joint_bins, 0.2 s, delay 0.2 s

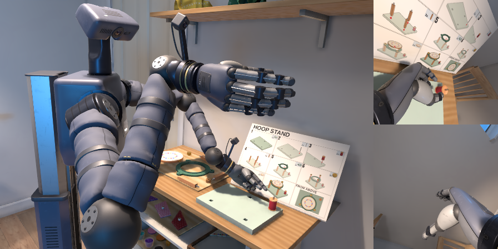R joints 33 66 14 142 14 -108 135, 428 -469 555, 99 -13 0, -13 -99 -7, 96, tips 15 -12 123, 21 106 124, 4 106 125, -13 107 122, -28 104 102. L joints 81 27 -121 92 -3 -44 -149, 641 27 85, 50 -81 -31, -69 -59 43, 20, tips 15 -23 125, 15 -71 125, 7 -44 72, -10 -40 65, -22 -39 57. Torso joints 716. Base. Camera 227 -932 600, 11 96 -26, 99 -10 4

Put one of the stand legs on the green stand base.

128 128 128 128 128 128 128 255 128 128 128 128 128 128 128 128 128 128 128 128 128 128 128 117 140 143 136 130 133 153 54 128 128 128 128 128 128 128 128 128 128 128 128 129 128 129 128 128 128 128
